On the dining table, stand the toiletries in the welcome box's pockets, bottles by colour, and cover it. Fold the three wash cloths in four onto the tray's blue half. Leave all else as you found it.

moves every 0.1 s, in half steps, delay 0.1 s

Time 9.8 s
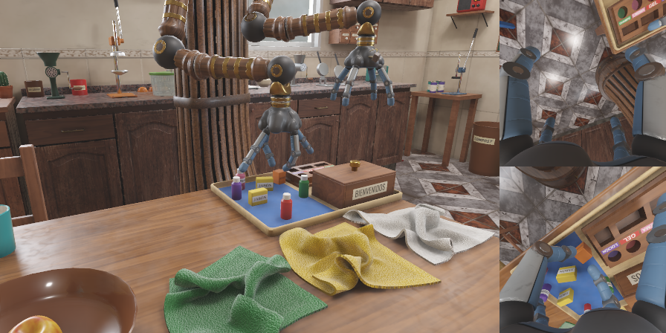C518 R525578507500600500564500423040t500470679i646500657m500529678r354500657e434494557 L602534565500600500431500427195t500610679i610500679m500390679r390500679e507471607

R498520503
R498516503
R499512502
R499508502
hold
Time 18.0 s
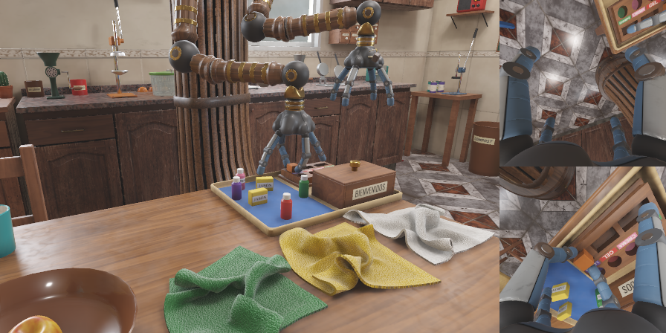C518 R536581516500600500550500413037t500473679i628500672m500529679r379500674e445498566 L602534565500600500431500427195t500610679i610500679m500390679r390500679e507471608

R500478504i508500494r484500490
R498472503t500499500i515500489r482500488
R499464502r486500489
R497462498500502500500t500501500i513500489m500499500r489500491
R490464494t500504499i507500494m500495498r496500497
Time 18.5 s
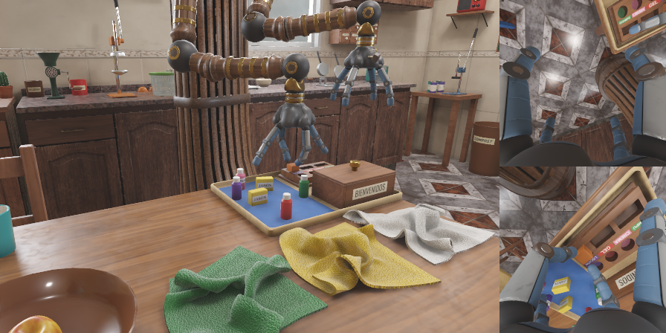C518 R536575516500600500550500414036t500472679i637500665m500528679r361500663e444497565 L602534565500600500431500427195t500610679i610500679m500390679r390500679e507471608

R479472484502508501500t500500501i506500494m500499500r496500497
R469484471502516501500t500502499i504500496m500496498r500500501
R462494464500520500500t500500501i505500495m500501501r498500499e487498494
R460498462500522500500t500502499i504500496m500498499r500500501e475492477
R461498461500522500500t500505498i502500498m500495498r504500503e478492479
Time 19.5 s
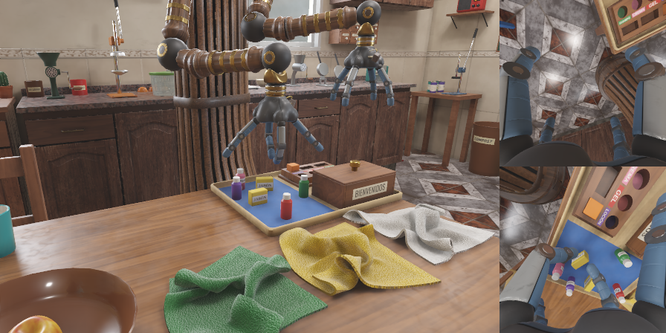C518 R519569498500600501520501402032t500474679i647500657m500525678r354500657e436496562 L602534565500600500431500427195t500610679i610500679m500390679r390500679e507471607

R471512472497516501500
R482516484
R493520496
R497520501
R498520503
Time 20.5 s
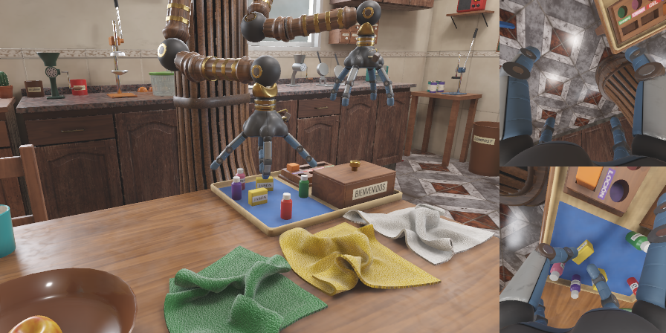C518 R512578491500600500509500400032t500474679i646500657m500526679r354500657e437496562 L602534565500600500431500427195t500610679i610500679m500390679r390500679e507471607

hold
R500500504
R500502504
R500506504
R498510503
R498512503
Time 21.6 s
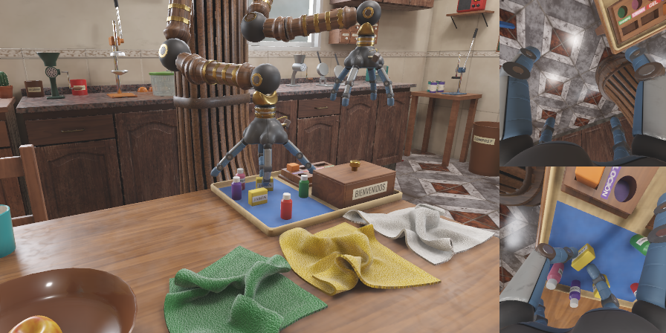C518 R512583491500600500509500400032t500474679i646500657m500526679r354500657e438496563 L602534565500600500431500427195t500610679i610500679m500390679r390500679e507471607

R501500503
hold
hold
Rt500503500m500498500
Rt500505500m500496500
Rt500506500m500495500
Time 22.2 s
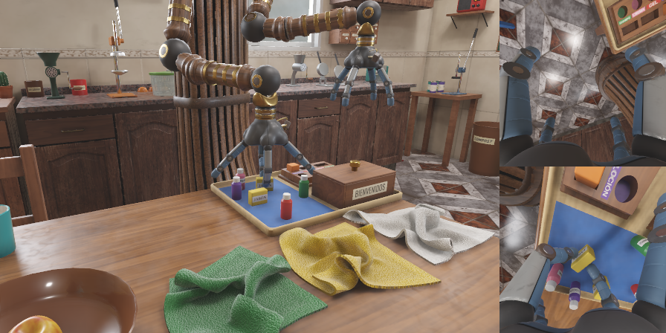C518 R512584491500600500509500400030t500475679i646500657m500525679r354500657e438496563 L602534565500600500431500427195t500610679i610500679m500390679r390500679e507471607

Rt500506500m500495500
Rm500495500
Rt500503498i499500501m500496498r501500501
Rt500506496i494500505m500492495r506500505
Rt500507496i493500506m500490495r508500506
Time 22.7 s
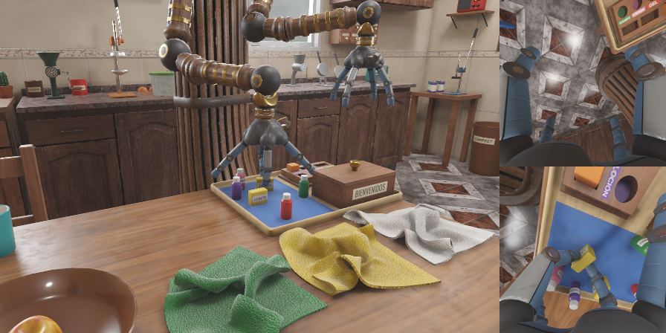C518 R512584491500600500509500400019t500481679i646500658m500520679r354500658e438496563 L602534565500600500431500427195t500610679i610500679m500390679r390500679e507471607

Ri492500506r508500506
Ri492500506m500491496r508500506
Ri492500506r508500506
Ri492500505m500491495r508500505
Ri492500505r508500505
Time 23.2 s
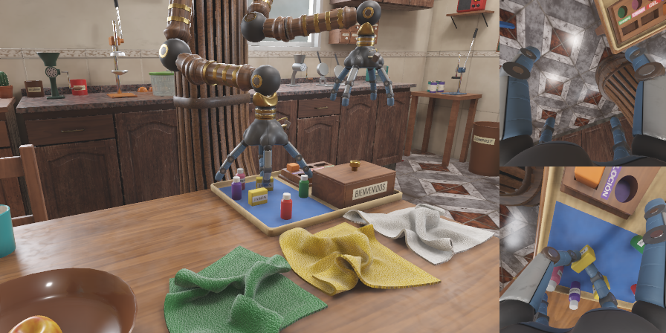C518 R512584491500600500509500400018t500482678i634500667m500519678r367500667e438496563 L602534565500600500431500427195t500610679i610500679m500390679r390500679e507471607

Ri492500505r508500505
Ri492500505r508500504
Ri491500505r508500504
R498492503i493500504r507500504
R498486503
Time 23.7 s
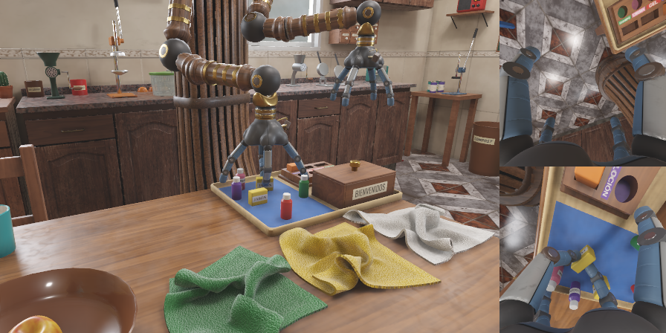C518 R512584491500600500509500400017t500482678i621500675m500519678r379500674e438496563 L602534565500600500431500427195t500610679i610500679m500390679r390500679e507471607

R500476504i496500502r505500503
R500468504
R499462502501500498500e490496489
R499458502
R501454506
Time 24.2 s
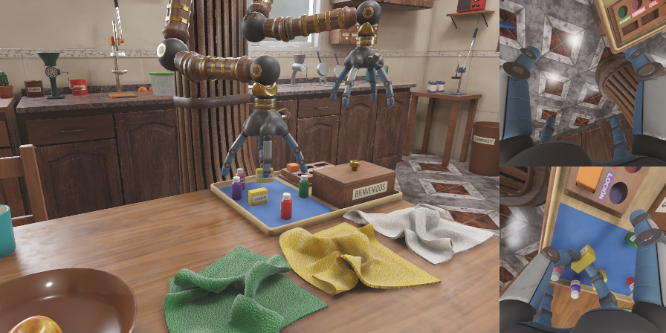C518 R512576491501600500509500400017t500482678i617500677m500519678r384500677e436496562 L602534565500600500431500427195t500610679i610500679m500390679r390500679e507471607

R507456512500498500500
R521468523499492502500
R536480537499488502500
R547488545500484500500
R546496546500484500500
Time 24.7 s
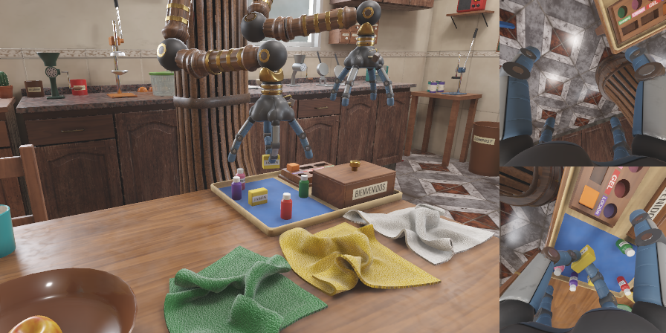C518 R519567497500600500515500401017t500482678i617500677m500519678r384500677e436496562 L602534565500600500431500427195t500610679i610500679m500390679r390500679e507471607

R548498547500484500500
R548498547501482498500
R548498547501482498500
R548500547500482500500
R550500548500482500500
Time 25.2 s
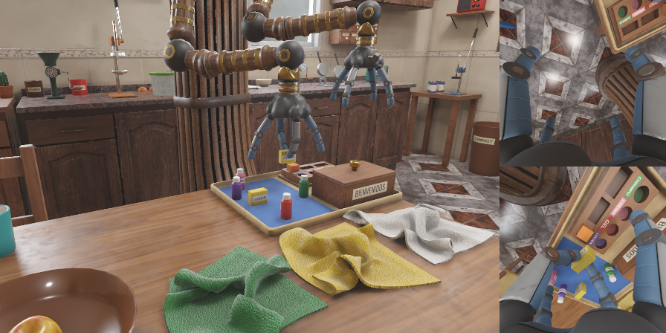C518 R532567509500600500532500405017t500482678i617500677m500519678r384500677e441497562 L602534565500600500431500427195t500610679i610500679m500390679r390500679e507471608

R550498548498484499500
R548498547499484497500
R545500545501484498500
R536508537500486500500
R526518526498490499500
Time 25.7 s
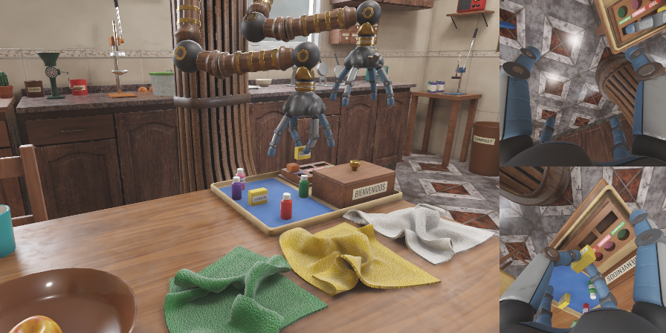C518 R545568521500600501546500411017t500482678i617500677m500519678r384500677e449498563 L602534565500600500431500427195t500610679i610500679m500390679r390500679e507471608

R515520514
R506518509
R501516506
R500514504
R499510502
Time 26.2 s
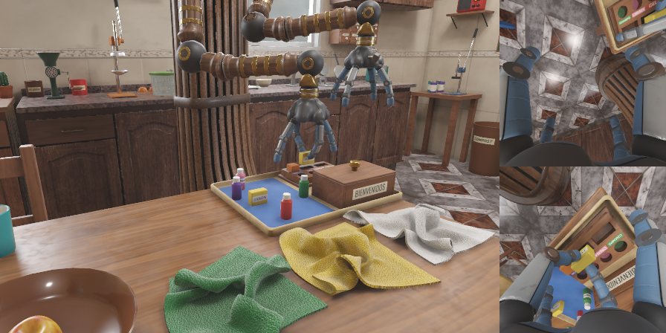C518 R548574524501600500549500413017t500482678i617500677m500519678r384500677e452498564 L602534565500600500431500427195t500610679i610500679m500390679r390500679e507471608

R501504503
hold
R498500503
hold
hold
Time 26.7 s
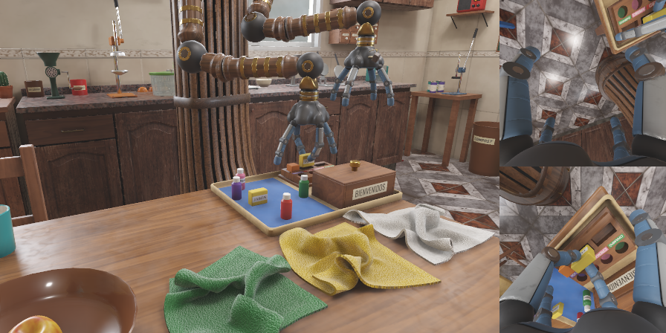C518 R549575524501600500549499413017t500482678i617500677m500519678r384500677e452498564 L602534565500600500431500427195t500610679i610500679m500390679r390500679e507471608

hold
R499500502501500503500e504496486
R500504500
R500506500
R499506502
R499504502
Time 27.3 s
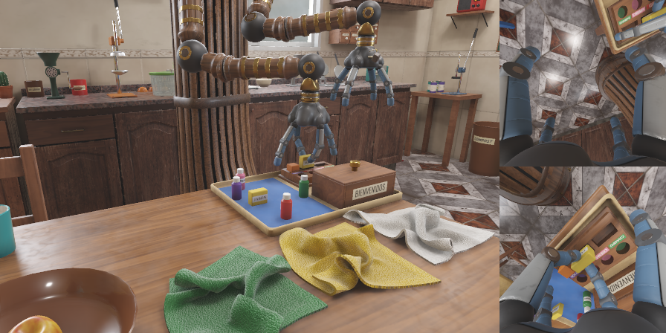C518 R549576523500600501549501413017t500482678i617500677m500519678r384500677e452497563 L602534565500600500431500427195t500610679i610500679m500390679r390500679e507471608

R499504502
R498506503
R498506503
R499506502
R499506502
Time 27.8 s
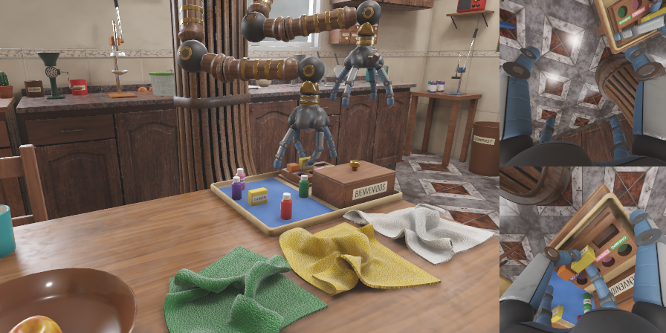C518 R549578523500600500549500413017t500482678i617500677m500519678r384500677e453498563 L602534565500600500431500427195t500610679i610500679m500390679r390500679e507471608

R501506503
R500506504
R498506503
R498504503
R499502502
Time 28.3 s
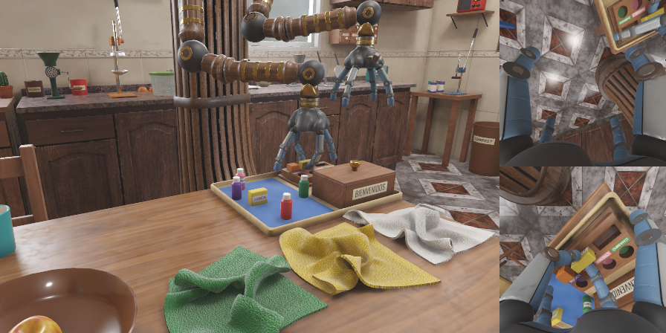C518 R549581523500600500549500413017t500482678i617500677m500519678r384500677e453498563 L602534565500600500431500427195t500610679i610500679m500390679r390500679e507471608

hold
hold
hold
Rt500503498m500496498
Rt500499500m500499500
Rm500501500
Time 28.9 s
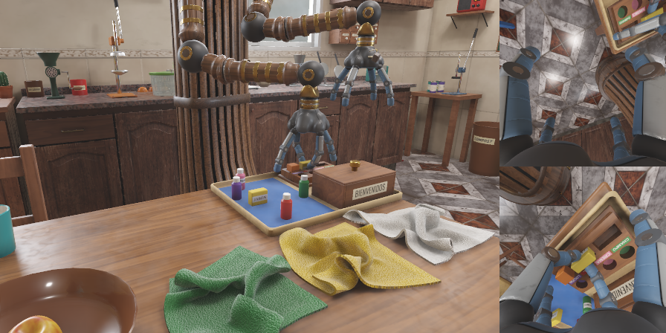C518 R549581523500600500549500413018t500482679i617500677m500519678r384500677e453498563 L602534565500600500431500427195t500610679i610500679m500390679r390500679e507471608

Rt500499500m500502500
Rt500498500m500502500
Rt500497500m500503500
Rt500496500i502500499m500503500r498500499
Ri515500491m500503500r485500492
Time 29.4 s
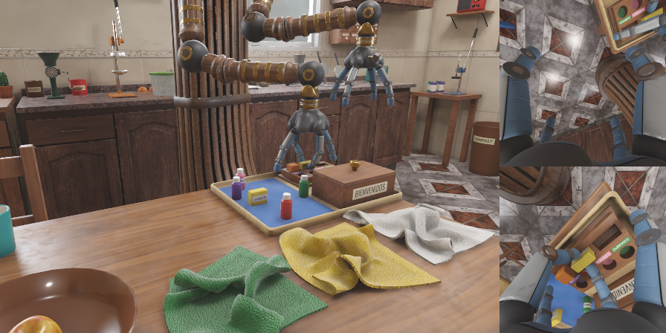C518 R549581523500600500549500413025t500478679i617500677m500522679r384500677e453498563 L602534565500600500431500427195t500610679i610500679m500390679r390500679e507471608

Rt500498500i517500490r483500491
Ri519500488r483500490
Rt500499500i517500488m500501500r484500489
Ri512500491r487500490
Ri508500494r490500492
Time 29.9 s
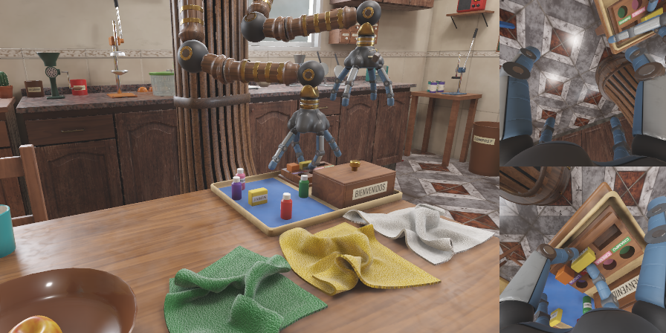C518 R549581523500600500549500413030t500475679i642500661m500525679r359500662e453498563 L602534565500600500431500427195t500610679i610500679m500390679r390500679e507471608

hold
Rr497500497
R500496504 L500498504
R500490504i501500499 L503498507
R498480503i502500498r497500497 L503498509
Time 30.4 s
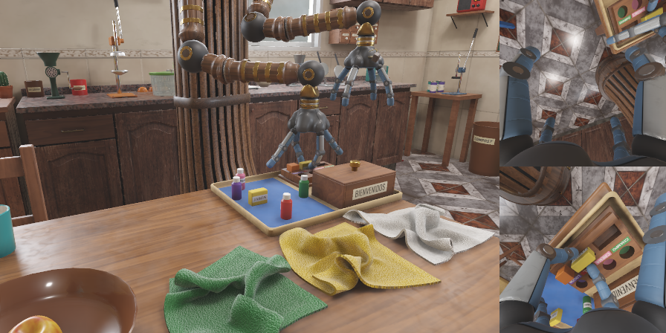C518 R549581523500600500549500413030t500475679i644500659m500525679r357500660e453498563 L602534566500600500431500427195t500610679i610500679m500390679r390500679e506471608

R498472503 L505498515
R498462503r495500496 L505496518
R499456502 L509496520
R497454501r497500497e498496484 L509496523
R495454497 L509496523
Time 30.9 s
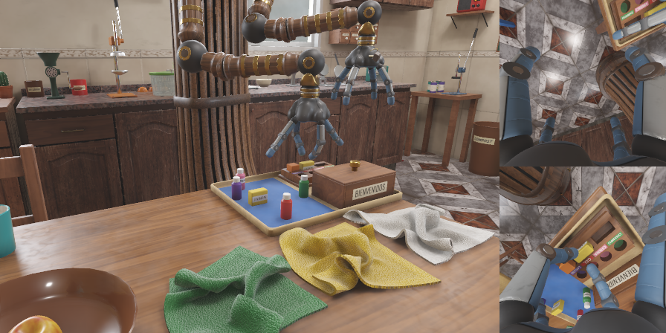C518 R549571523500600500549500413031t500475679i644500660m500525679r354500657e452498563 L604534569500600500431500427195t500610679i610500679m500390679r390500679e507472608

R483462482499500502500t500499500m500501500 L508496522
R467474462498498503500 L509496523
R458484447497498505500 L509496523
R454494442498498506500 L509496523
R452498441498498506500e479486463 L509498523
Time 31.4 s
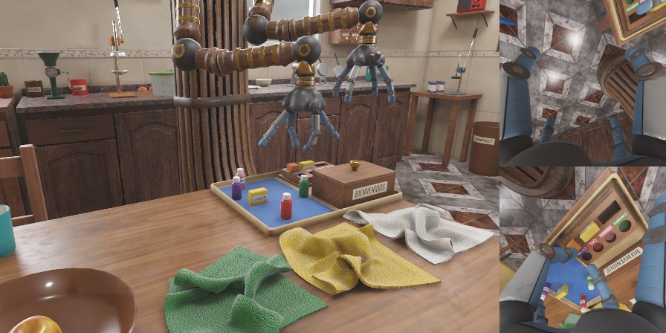C518 R541564513498600498550500413032t500474679i644500660m500526679r354500657e449496559 L606533575500600500431500427195t500610679i610500679m500390679r390500679e508473610

R453498439497498505500e476486463 L509498523
R455498440497496505500e478486467 L509496523
R454498442497496505500e480486468 L509496523
R454498442497498505500e480486468 L509496523
R455496440495498504500e480484468 L509496523
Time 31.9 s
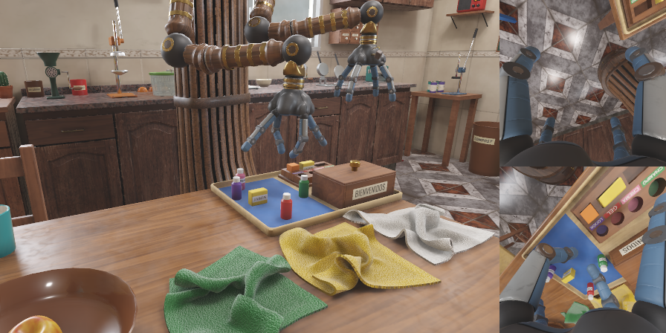C518 R528564496493600496553501415032t500474679i644500660m500526679r354500657e442493550 L609532580500600500431500427195t500610679i610500679m500390679r390500679e510474611

R455496440495496504500e483484468 L509496523
R454498442497498505500e483484468 L509498523
R454498442497498505500e484482466 L509498523
R456496443498496503500 L509496523
R456500443498498503500 L509496523
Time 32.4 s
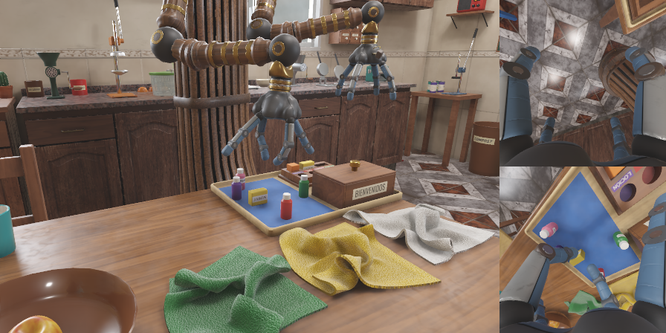C518 R515564479489599493555500417032t500474679i644500660m500526679r354500657e437489542 L612531586500600500431500427195t500610679i610500679m500390679r390500679e512476612

R457508444495498504500 L508496522
R468516458 L508496522
R481524478 L509496523
R493528493499500502500i503500497 L509498523
R497530501 L509498523e506492490
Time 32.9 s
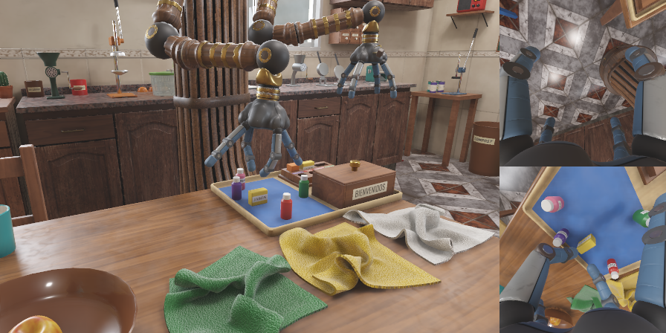C518 R507569467487599492556500417032t500474679i644500660m500526679r354500657e434486537 L614530591500600500431500427195t500610679i610500679m500390679r390500679e514477613

R499528502 L509498523e504486479
R499524502 L507496519e502486478
R500518504 L505496515e503490485
R500512504 L504498512
R500506504
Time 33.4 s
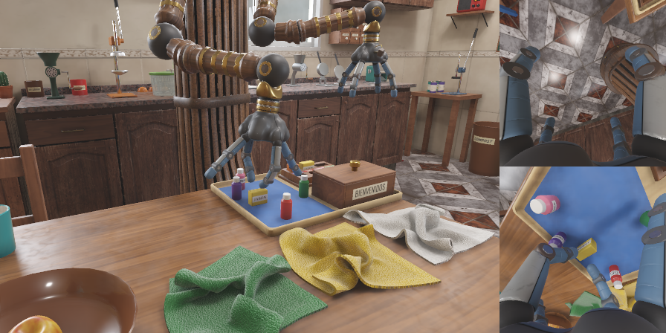C518 R507576467486599491556501417032t500474679i644500660m500526679r354500657e436486537 L616530595500600500431500427195t500610679i610500679m500390679r390500679e514475609

hold
R501498503 L501498503
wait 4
L500498504
hold
hold
L500500504
hold
hold
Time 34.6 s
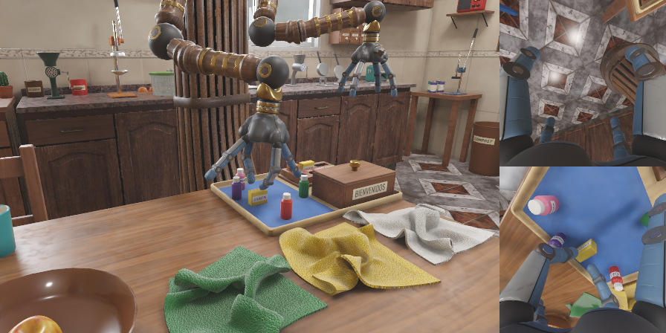C518 R507577467486599491556500417032t500474679i644500660m500526679r354500657e436486538 L616530596500600500431500427195t500610679i610500679m500390679r390500679e514475610

R501500503
R501504503
R501508503
R501512503e503496492
R499516502e503496492
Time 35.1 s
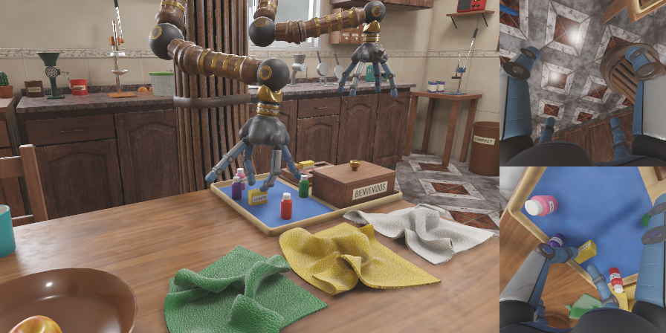C518 R507578467486599491556500417032t500474679i644500660m500526679r354500657e437486537 L616530596500600500431500427195t500610679i610500679m500390679r390500679e514475610

R499516502498498499500e506498494
R499514502
R499512502
R501508503
R501504503
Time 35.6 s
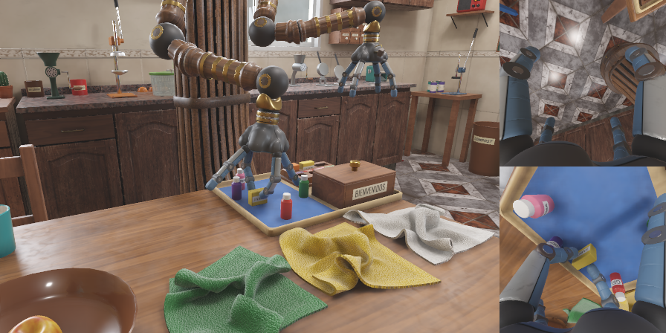C518 R507583467487599491557500418032t500474679i644500660m500526679r354500657e437486537 L616530596500600500431500427195t500610679i610500679m500390679r390500679e514475610

R501502503
hold
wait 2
Rt500505500i502500498m500496500
hold
Rt500505500m500496500
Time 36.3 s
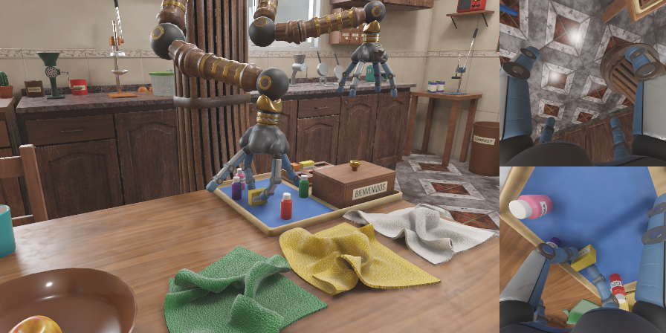C518 R507584467487599491557500418031t500475679i644500660m500525679r354500657e438486537 L616530596500600500431500427195t500610679i610500679m500390679r390500679e514475610

Rt500505500i503500497m500495500
Rm500495500
Rt500503498i503500497m500496498r502500502
Rt500505497i500500499m500492496r507500506
Rt500507496i495500504m500490494
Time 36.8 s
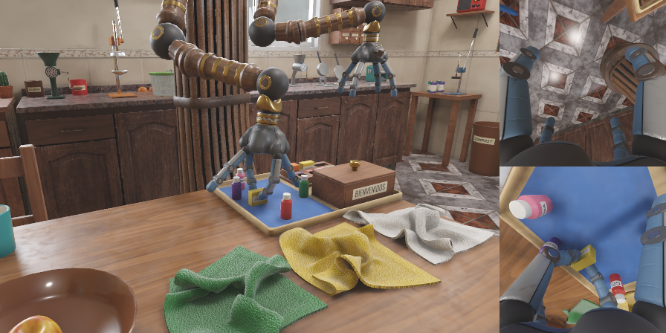C518 R507584467487599491557500418020t500481679i642500661m500520679r354500657e438486537 L616530596500600500431500427195t500610679i610500679m500390679r390500679e514475610

Ri493500506m500491495r508500506
Ri494500505r508500506
Ri495500503r508500506
Ri496500503r508500505
Ri498500501r508500505
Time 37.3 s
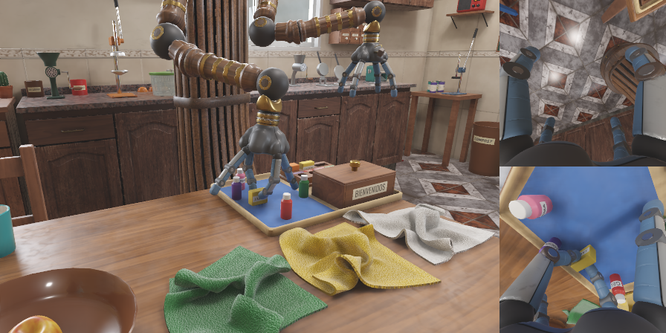C518 R507584467487599491557500418018t500482678i632500669m500519678r365500666e438486537 L616530596500600500431500427195t500610679i610500679m500390679r390500679e514475610

Ri501500499r508500505
Rr508500505
R499494502r509500505
R499488502r508500504
R501480503
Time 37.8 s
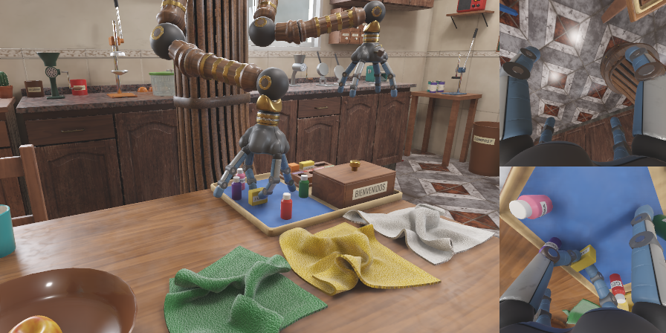C518 R507584467487599491557500418018t500482678i624500674m500519678r377500674e438486537 L616530596500600500431500427195t500610679i610500679m500390679r390500679e514475610

R501474503r505500502
R499466502
R498458503
R500454504
R501454506
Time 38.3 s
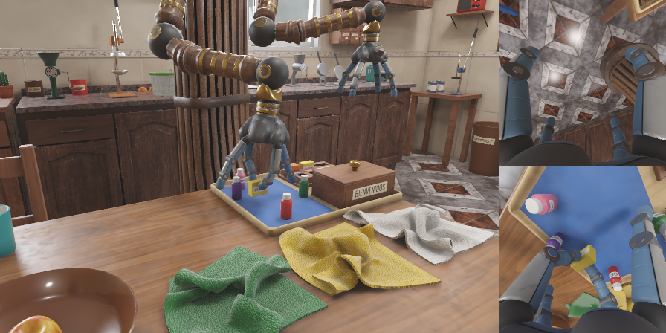C518 R507576467487599490557499418018t500482678i624500674m500519678r384500677e436486538 L616530596500600500431500427195t500610679i610500679m500390679r390500679e514475610

R510460514e499494490
R526470531e508498495
R539480546e518506505
R548490559502502501500e524512511
R552496564e527512513
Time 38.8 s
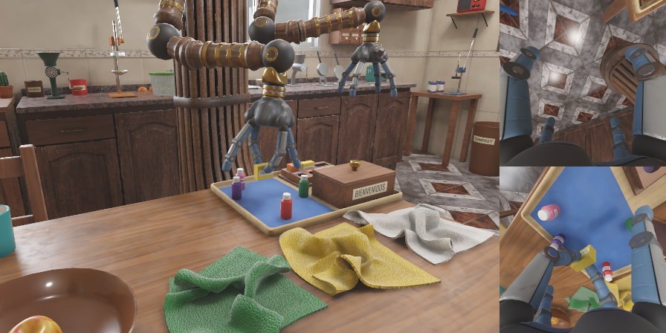C518 R512567472487599490557499418018t500482678i624500674m500519678r385500677e436486539 L616530596500600500431500427195t500610679i610500679m500390679r390500679e514475610

R550498563e529510514
R549498560e529510514
R550500563e530510512
R551498561500502500500e530508512
R551498561e533506512
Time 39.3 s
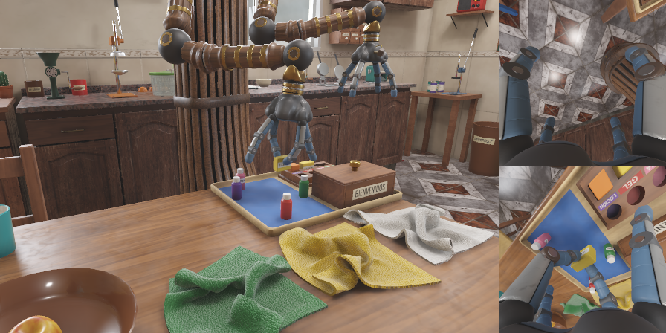C518 R526567489487599491556500417018t500482678i624500674m500519678r385500677e443490543 L616530596500600500431500427195t500610679i610500679m500390679r390500679e514475610

R550498563e531506511
R550498563e532506509
R551498561e535504508
R549498560498502499500e536502507
R550498563e536502504
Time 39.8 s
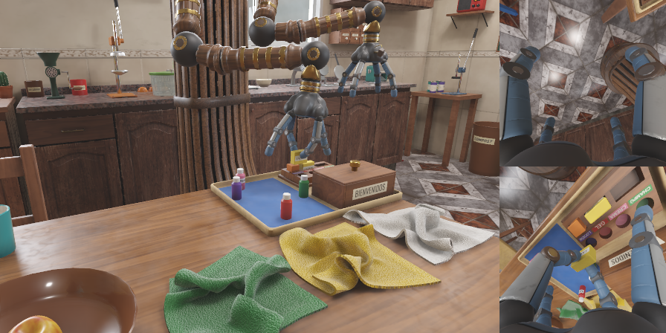C518 R541567506486599491555500417018t500482678i624500674m500519678r385500677e452492547 L616530596500600500431500427195t500610679i610500679m500390679r390500679e514475610

R550498563
R551498561501500498500
R551498561
R549502560
R544508557500502500500e542492494
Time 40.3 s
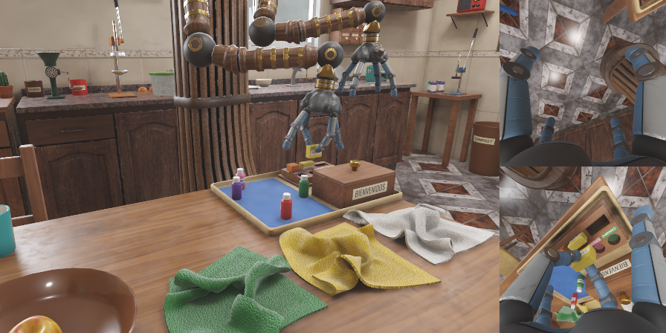C518 R555567522486599491554500416018t500482678i624500674m500519678r385500677e462492549 L616530596500600500431500427195t500610679i610500679m500390679r390500679e514475610

R534512543i505500497m499492496e533492493
R518514524e518496497
R506516509
R500518504
R498518503
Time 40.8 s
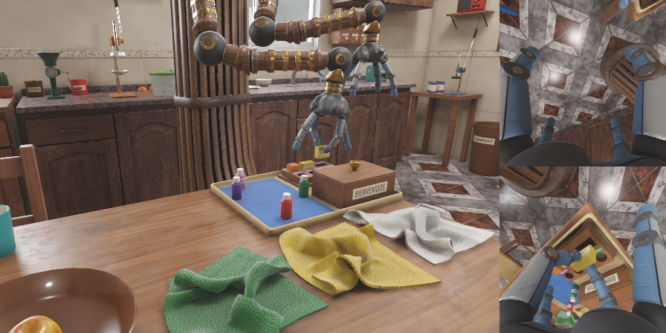C518 R563571531486599491553500415018t500482678i628500672m500519678r385500677e469491548 L617530596500600500431500427195t500610679i610500679m500390679r390500679e514475610

R499516502
R501512503
R501508503
R499504502
hold
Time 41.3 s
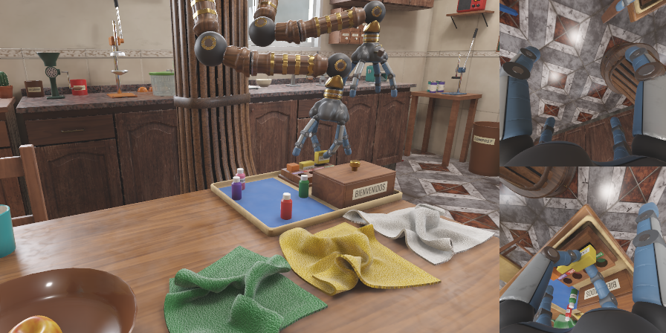C518 R563575531486599491553500415018t500482678i629500671m500519678r385500677e470492549 L617530596500600500431500427195t500610679i610500679m500390679r390500679e514475610

hold
hold
R499500502
R496502502
R496504502
R498506503
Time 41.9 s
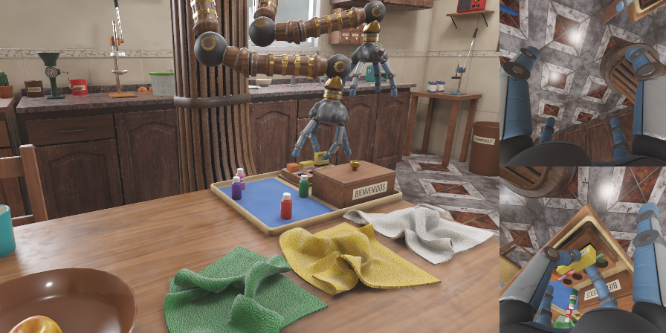C518 R563576531486599491553500415018t500482678i629500671m500519678r385500677e470492549 L617530596500600500431500427195t500610679i610500679m500390679r390500679e514475610

R499506502
R499506502
R499506502
R499506502
R499506502
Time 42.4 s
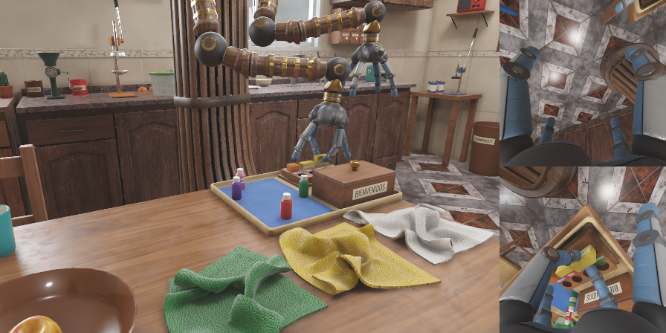C518 R562578531486599491553500415018t500482678i629500671m500519678r385500677e470492550 L617530596500600500431500427195t500610679i610500679m500390679r390500679e514475610

R501506503
R501506503
R499506502
R498506503
R498506503
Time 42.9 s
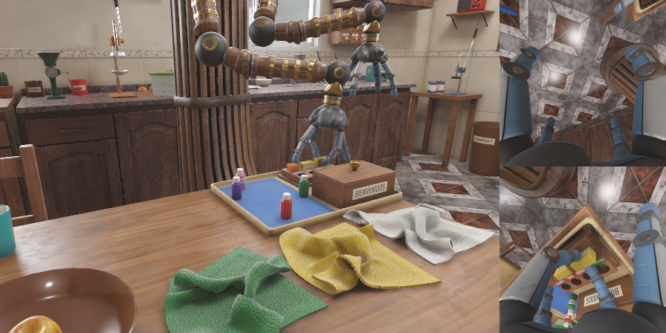C518 R563581531486599491553500415018t500482678i629500671m500519678r385500677e470492550 L617530596500600500431500427195t500610679i610500679m500390679r390500679e514475610

R499504502
hold
hold
Rt500503498m500496498
Rt500501500m500499500
Rt500499500m500501500
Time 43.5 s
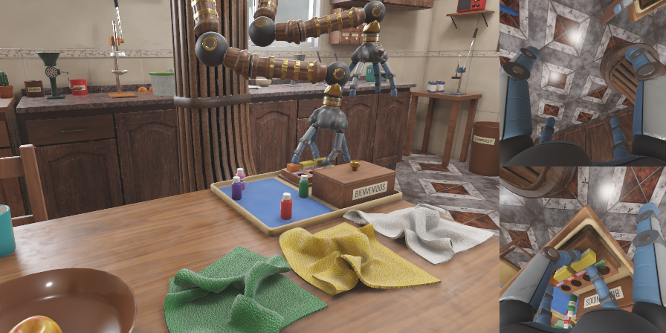C518 R563581531486599492553500416018t500482678i629500671m500519678r385500677e470492550 L617530596500600500431500427195t500610679i610500679m500390679r390500679e514475610

Rt500498500m500502500
Rt500497500m500502500
Rt500496500m500503500
Rm500503500
Rt500496501m500504500
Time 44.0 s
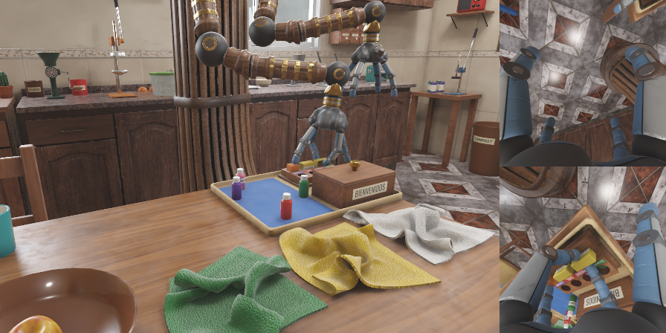C518 R563581531486599491553500415023t500479678i629500671m500522678r385500677e470492550 L617530596500600500431500427195t500610679i610500679m500390679r390500679e514475610

hold
Rm500501500
Rm500499500
hold
Rt500497501
R499496502
R499490502
